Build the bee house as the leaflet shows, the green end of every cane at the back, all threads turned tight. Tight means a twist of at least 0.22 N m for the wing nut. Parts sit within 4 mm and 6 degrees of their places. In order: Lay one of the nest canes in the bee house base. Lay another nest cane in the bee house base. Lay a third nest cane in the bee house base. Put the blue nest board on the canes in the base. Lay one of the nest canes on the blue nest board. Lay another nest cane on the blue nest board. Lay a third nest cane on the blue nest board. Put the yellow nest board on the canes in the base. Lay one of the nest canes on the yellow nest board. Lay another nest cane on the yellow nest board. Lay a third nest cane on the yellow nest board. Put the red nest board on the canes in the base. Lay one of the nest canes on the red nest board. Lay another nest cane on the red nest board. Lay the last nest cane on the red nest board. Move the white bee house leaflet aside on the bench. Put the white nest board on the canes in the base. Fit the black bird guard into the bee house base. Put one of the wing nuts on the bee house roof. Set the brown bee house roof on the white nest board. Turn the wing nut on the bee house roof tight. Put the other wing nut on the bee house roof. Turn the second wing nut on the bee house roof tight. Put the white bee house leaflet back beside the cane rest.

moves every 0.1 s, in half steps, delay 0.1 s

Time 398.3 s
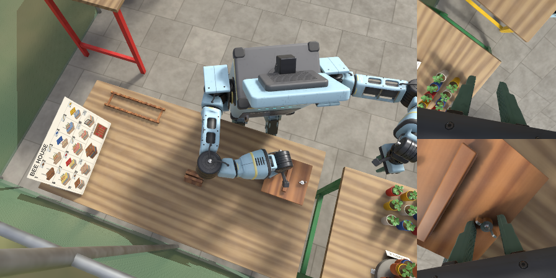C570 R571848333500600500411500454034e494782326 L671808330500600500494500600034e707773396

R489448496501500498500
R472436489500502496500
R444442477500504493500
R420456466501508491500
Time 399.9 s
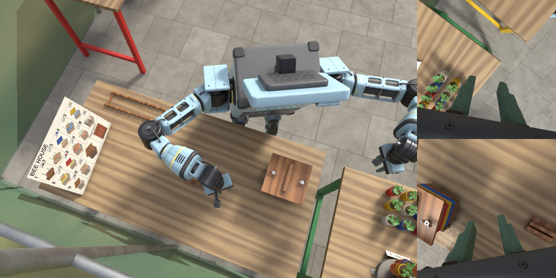C570 R509816306528596495408526470034e436779359 L671808330499600500494500600034e707773396

R483492493
hold
R501498498500500500500
hold
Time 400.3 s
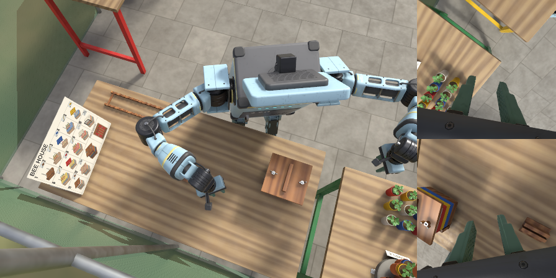C570 R504814304530595493408527471034e434778361 L671808330500600500494500600034e707773396

hold
B500498499
B499495497
B498492495
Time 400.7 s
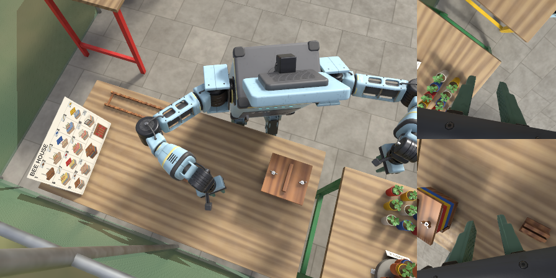C570 R504814304530595493408527471034e433778362 L671808330499600500494500600034e706773395

B497489493
B497486491
B496482489
B496479488
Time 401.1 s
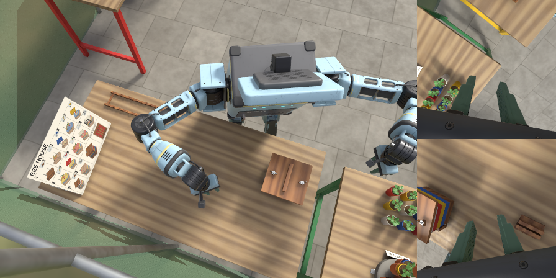C570 R496814307530595493408527473034e426778366 L663808328499600500496500600034e699773393

B495477486
B494475484
B493472483
B493469482
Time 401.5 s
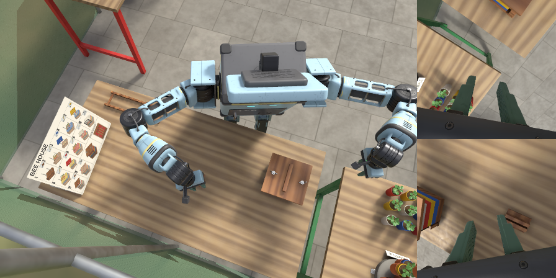C570 R480814311530595491406527477034e412778375 L648808325499600500501500600034e686773388

B493468481
B492466479
B492465478
B492464478
